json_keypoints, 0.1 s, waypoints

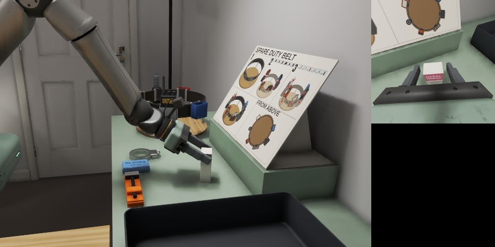R 694 -128 80, 82 -27 -51, -31 -95 0, 66. Camera 448 -888 434, 22 92 -32, 97 -23 2
{"arm": {"points": [595.2, -95.9, 140.8, 707.0, -87.3, 80.2, 680.2, -168.9, 80.1]}}

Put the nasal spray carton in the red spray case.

{"arm": {"points": [596.4, -96.2, 139.0, 708.3, -87.5, 78.5, 681.5, -169.1, 78.4]}}
